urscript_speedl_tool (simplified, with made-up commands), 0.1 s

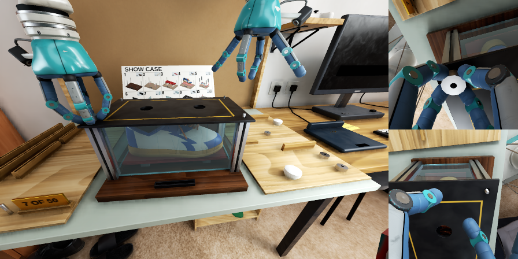R 124 34 324, -1 100 1, -67 0 -74, 34, tips 0 -24 123, 96 0 109, 0 24 123, -93 0 112. L -212 103 243, 1 100 0, -56 1 83, 18, tips 0 16 123, 15 0 123, 0 -15 123, -16 0 123. Base. Head -32 29. Camera 297, 0 48 88, 100 0 0

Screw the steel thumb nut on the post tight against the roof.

right: speedl(in_tool([0.000, 0.000, 0.000, 0.00, 0.00, 0.00]), a=5)
right: rq_move(185)
right: set_thumb([0.000, 0.000, 0.000])
right: set_index([0.000, 0.000, 0.000])
right: set_middle([0.000, 0.000, 0.000])
right: set_ring([0.000, 0.000, 0.000])
left: speedl(in_tool([0.000, 0.000, 0.000, 0.01, 0.00, 0.92]), a=5)
left: rq_move(252)
left: set_thumb([0.000, 0.000, 0.000])
left: set_index([0.000, 0.000, 0.000])
left: set_middle([0.000, 0.000, 0.000])
left: set_ring([0.000, 0.000, 0.000])
set_base([0.000, 0.000, 0.00])
set_head([0.00, 0.00])
